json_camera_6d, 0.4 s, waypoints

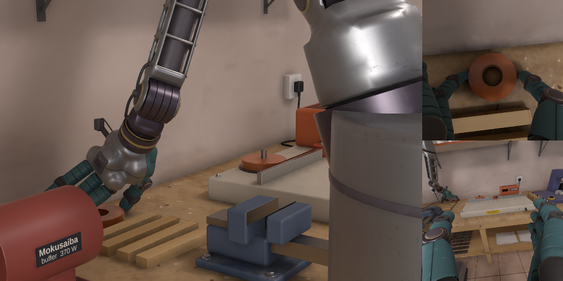R 848 -83 1318, -77 -5 64, 64 -7 77, 202, tips 0 -119 232, 37 116 235, 0 116 235, -37 116 235. L -260 162 1463, -44 69 57, 68 -15 71, 135, tips 0 86 232, 37 -161 209, 0 -77 235, -37 -161 210. Camera 1334, -2 -98 -21
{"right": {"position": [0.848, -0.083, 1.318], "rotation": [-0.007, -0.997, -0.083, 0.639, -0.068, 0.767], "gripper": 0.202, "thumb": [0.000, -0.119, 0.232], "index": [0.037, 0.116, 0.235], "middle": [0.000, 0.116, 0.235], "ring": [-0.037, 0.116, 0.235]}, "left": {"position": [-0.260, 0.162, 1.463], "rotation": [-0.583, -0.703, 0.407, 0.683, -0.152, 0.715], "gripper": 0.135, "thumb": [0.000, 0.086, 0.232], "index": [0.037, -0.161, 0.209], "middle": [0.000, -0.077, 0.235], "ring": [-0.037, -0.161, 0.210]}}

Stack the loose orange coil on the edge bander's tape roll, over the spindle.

{"right": {"position": [0.848, -0.083, 1.318], "rotation": [-0.007, -0.996, -0.085, 0.639, -0.069, 0.766], "gripper": 0.202, "thumb": [0.000, -0.119, 0.232], "index": [0.037, 0.116, 0.235], "middle": [0.000, 0.116, 0.235], "ring": [-0.037, 0.116, 0.235]}, "left": {"position": [-0.260, 0.161, 1.463], "rotation": [-0.583, -0.703, 0.408, 0.683, -0.152, 0.715], "gripper": 0.126, "thumb": [0.000, 0.079, 0.232], "index": [0.037, -0.164, 0.206], "middle": [0.000, -0.072, 0.235], "ring": [-0.037, -0.164, 0.206]}}
